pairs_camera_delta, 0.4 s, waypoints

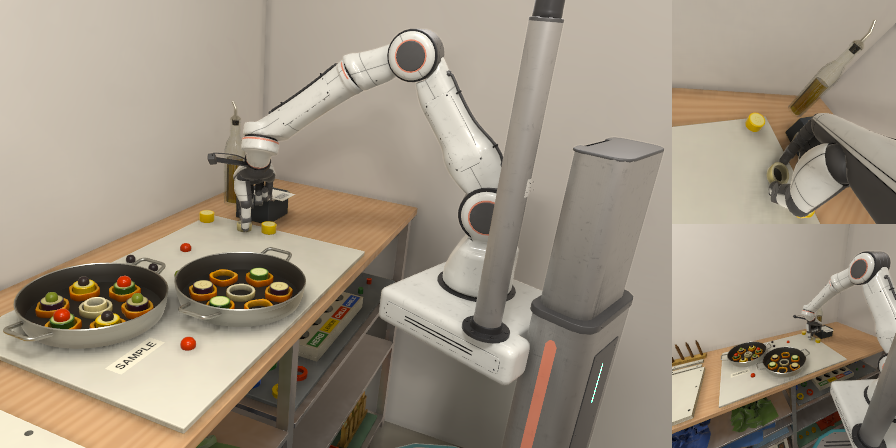R -249 -10 1552, -8 93 36, -23 -37 90, 17, tips 22 39 176, 22 93 177, 9 61 100, -14 57 89, -30 56 80. Base. Camera 599, 8 -93 -35

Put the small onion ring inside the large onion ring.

position x=+7 y=-30 z=-43 grip=-15 thumb thumb_x=+0 thumb_y=+7 thumb_z=-2 index index_x=+1 index_y=-7 index_z=-2 middle middle_x=+0 middle_y=+0 middle_z=-6 ring ring_x=+0 ring_y=+1 ring_z=-5 little little_x=+0 little_y=+1 little_z=-4 | base forward=+0 left=+0 turn_left=+0.0
